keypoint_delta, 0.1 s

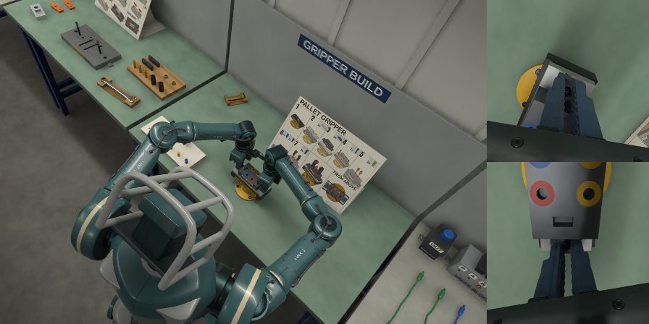R 220 1148 690, 0 100 0, 53 0 85, 9. L 118 1149 787, 0 100 0, 53 0 85, 9. Base. Camera 1253, 9 82 57, 99 -11 0

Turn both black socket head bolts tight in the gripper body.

R499500498496500514501500485 L503500502502500485497500514 B500500500
